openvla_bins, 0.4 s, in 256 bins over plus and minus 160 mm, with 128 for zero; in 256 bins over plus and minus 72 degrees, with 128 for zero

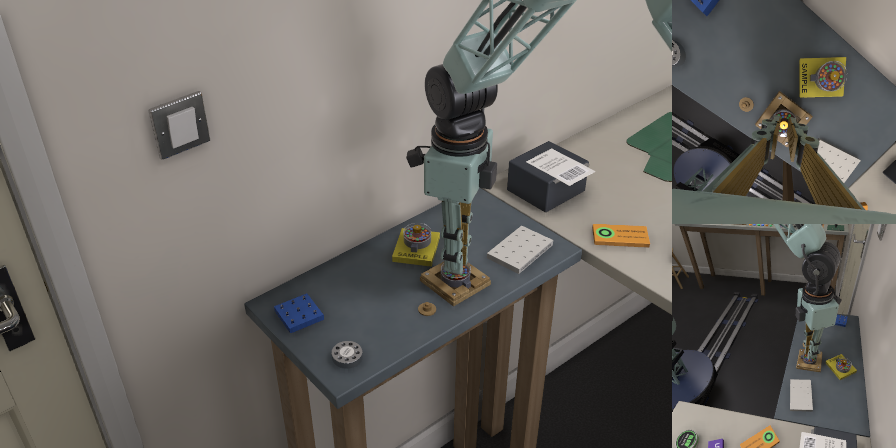R 215 59 1448, 7 80 60, 42 -57 71, 15. Camera 990, -7 -80 -60

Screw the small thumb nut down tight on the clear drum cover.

128 128 128 129 137 134 13
